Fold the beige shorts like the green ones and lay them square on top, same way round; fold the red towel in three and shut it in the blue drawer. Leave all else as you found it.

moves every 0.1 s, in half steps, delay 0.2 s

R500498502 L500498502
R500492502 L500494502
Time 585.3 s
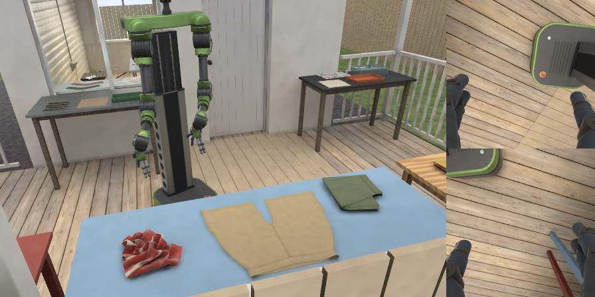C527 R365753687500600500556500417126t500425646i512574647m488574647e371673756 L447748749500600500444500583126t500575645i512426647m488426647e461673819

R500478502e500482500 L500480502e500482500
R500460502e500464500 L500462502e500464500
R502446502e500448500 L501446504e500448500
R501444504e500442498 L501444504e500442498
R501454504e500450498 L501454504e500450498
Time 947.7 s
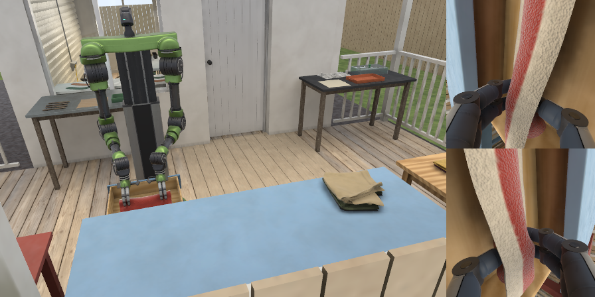C527 R353772626517565426515424436002t500492642i512512645m488512645e308699730 L403772638517565426485576564002t500507642i512488645m488489645e417699748

R493532529508500502500 L493532529508500502500
R493532529508500502500 L494532527508500502500
R494532527510500502500 L494532527510500502500
R494530527512500503500 L494532527513500505500
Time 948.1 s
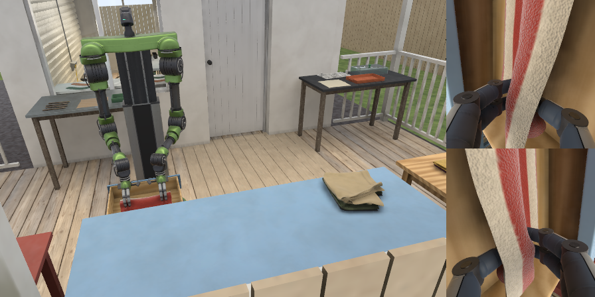C527 R351777630517568429515427433002t500492642i512512645m488512645e307699731 L402777642517568429485573567002t500507642i512488645m488489645e417699749

R495528523514500503500 L495528523513500505500t500482490
R495526519514500503500t500518491 L495526519514500503500
R496520516512500503500 L496522516512500503500
R497516512510500502500 L497516512510500502500
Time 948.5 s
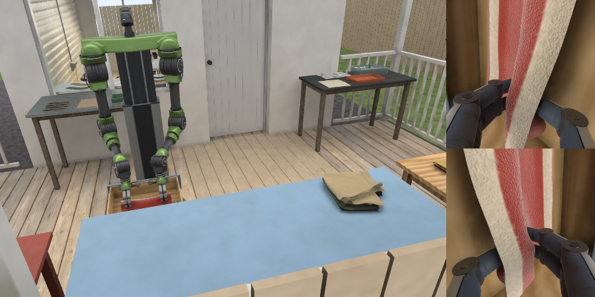C527 R351782634516572433516431429002t500492642i512512645m488512645e307699731 L401782646515572433483569571002t500507642i512488645m488489645e417699749

R498510510t500518490
L501504506
hold
hold
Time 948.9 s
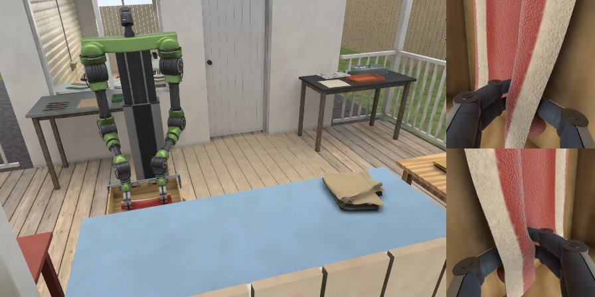C527 R350785636515576437517435426002t500492642i512512645m488512645e308699729 L401785648515576437482565574002t500507642i512488645m488489645e417699747

hold
hold
hold
hold
hold
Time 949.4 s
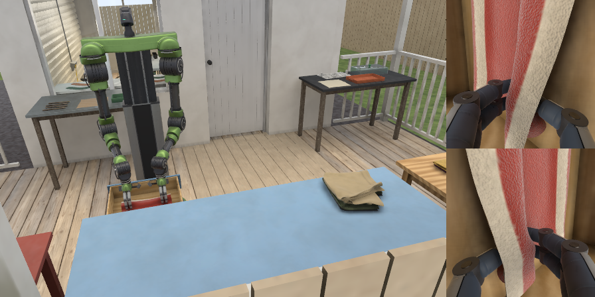C527 R350785637515577437517436425002t500492642i512512645m488512645e308699729 L401785648514577437482564574002t500507642i512488645m488489645e417699747

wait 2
R500500502510500502500t500517491i500484493m500484493 L500500502510500502500t500483491i500516493m500515493
R500500502519500507500t500508496i500491496m500491496 L497500503519500505500t500492496i500509496m500508497
R499502504527500508500t500496501i500501500m500501500 L497502503527502506500t500504501i500499500m500499500
R499502504529500507500t500489503i500507501m500506501 L499502506529502507500t500511503i500494501m500493502
R499502506529500507500t500487503i500509501m500508501 L499504506529500507500t500513503i500492501m500490501
R499502506531500507500t500488503i500508501m500508501 L498502508529500507500t500512503i500493501
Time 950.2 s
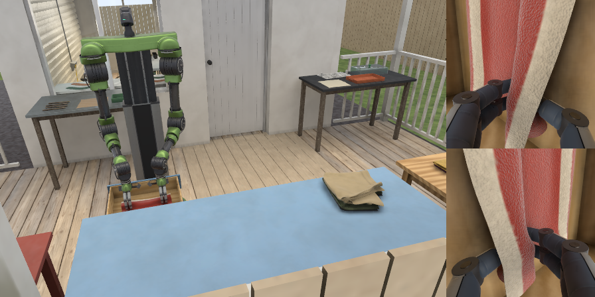C527 R350786637513581443518441421005t500491643i512512645m488513645e310699726 L400786649513581443481559579004t500509643i512488646m488489645e416699745

R498502508531500507500t500492501i500506501m500506501 L499502506531500507500t500508501i500494500m500493500
R498502508531500507500i500504500m500504500 L498502508532500505500i500496500
R498504508527500506500t500492500i500504500m500504500 L498502508529500507500t500507500i500496500m500496500
R498502508523500505500t500492501 L498502508523500505500t500508500i500496500m500497500
